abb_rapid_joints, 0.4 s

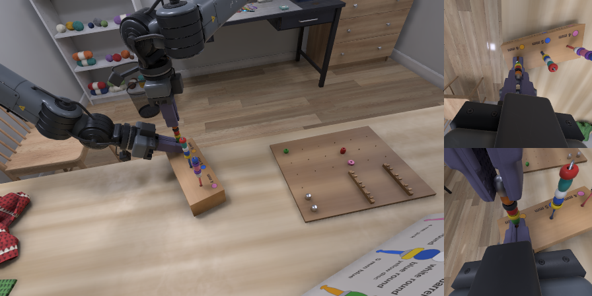R joints 2 34 -74 78 -14 13 1, 158 -7 72, 6 85 -52, 100 -7 0, 5. L joints -6 10 -50 101 -74 -88 -160, 158 -2 168, 0 0 -100, 97 -26 0, 13. Torso joints 786. Base. Camera 648 17 512, -70 14 -70, 29 95 -10
T_ROB_R: MoveAbsJ [1.8,33.5,-73.8,78.4,-13.8,13.5,1.1], vmax, fine, tool0;
T_ROB_R: g_MoveTo 4.7;
T_ROB_L: MoveAbsJ [-6.1,10.1,-50.4,101.5,-74.3,-88.3,-159.7], vmax, fine, tool0;
T_ROB_L: g_MoveTo 12.5;
Set_torso [786.0];
Set_base [0.0,0.0,0.0];

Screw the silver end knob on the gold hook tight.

T_ROB_R: MoveAbsJ [1.7,33.6,-73.9,78.5,-13.7,13.2,1.0], vmax, fine, tool0;
T_ROB_R: g_MoveTo 0.5;
T_ROB_L: MoveAbsJ [-6.0,9.8,-50.4,101.2,-75.7,-88.4,-163.4], vmax, fine, tool0;
T_ROB_L: g_MoveTo 27.5;
